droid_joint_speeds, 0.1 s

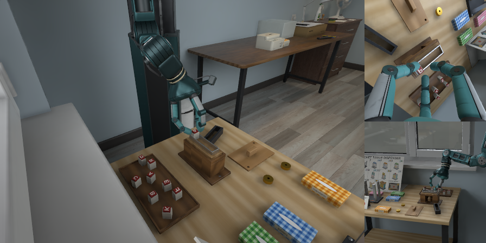R joints -20 6 91 35 -102 36, 420 216 123, 38 33 -87, 89 -37 25, 28, tips 0 -23 152, 18 10 151, -19 11 152. Torso joints 782. Base. Camera 943 224 470, -85 -8 -53, -8 100 -2

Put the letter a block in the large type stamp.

[0.00, -0.10, 0.43, -0.59, -0.22, -0.97, 0.79, 0.000, -0.009, 0.010, 0.000, 0.000, 0.000, 0.000, 0.000, 0.000, 0.000, 0.000, 0.000, 0.00]
